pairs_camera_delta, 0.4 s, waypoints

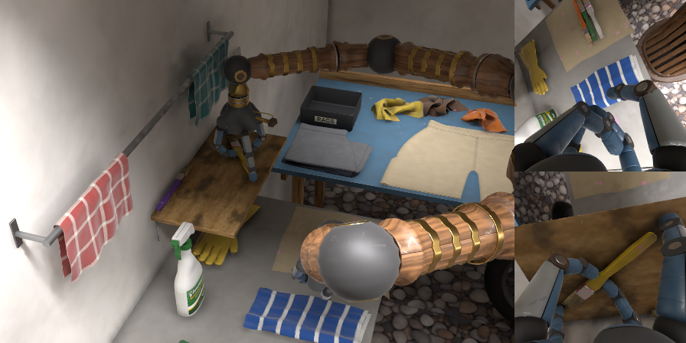R -51 -51 1920, 1 81 59, -95 18 -24, 17, tips 0 -18 163, 131 0 169, 0 19 162, -131 0 168. L 157 258 1520, 2 43 90, 100 0 -2, 38, tips 0 30 175, -27 0 110, 0 -27 179, 12 0 139. Base. Camera 2206, -1 -81 -59

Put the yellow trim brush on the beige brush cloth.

R: position x=+0 y=-4 z=-2 rotation rx=+0.0 ry=+0.0 rz=-0.1 grip=-15 thumb thumb_x=+0 thumb_y=+3 thumb_z=-3 index index_x=-9 index_y=+1 index_z=+6 middle middle_x=+0 middle_y=-5 middle_z=-3 ring ring_x=+9 ring_y=+0 ring_z=+6 | L: position x=+0 y=+0 z=+0 grip=+1 thumb thumb_x=+0 thumb_y=+0 thumb_z=+0 index index_x=+1 index_y=+0 index_z=+4 middle middle_x=+0 middle_y=+0 middle_z=+0 ring ring_x=+5 ring_y=+0 ring_z=-11 | base forward=+0 left=+0 turn_left=+0.0
